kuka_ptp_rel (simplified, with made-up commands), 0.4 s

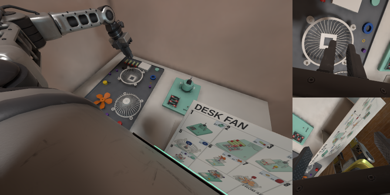R joints 157 56 -121 107 -49 107 -97, 325 -270 455, 0 0 -100, -58 -82 0, 110. L joints 76 71 -82 82 101 -70 16, 492 403 156, 20 -29 -94, 11 -94 31, 19. Torso joints 433. Base. Head 32 57. Camera 99 37 512, 46 29 -84, 53 -85 0

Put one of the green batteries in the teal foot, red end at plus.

R: PTP_REL {A1 -0.15, A2 0.30, A3 -0.16, A4 0.67, A5 -0.26, A6 -0.44, A7 0.21}
L: PTP_REL {A1 6.76, A2 -13.44, A3 -17.03, A4 -16.40, A5 1.47, A6 5.74, A7 -3.99}
SET_torso({t1 3.7})
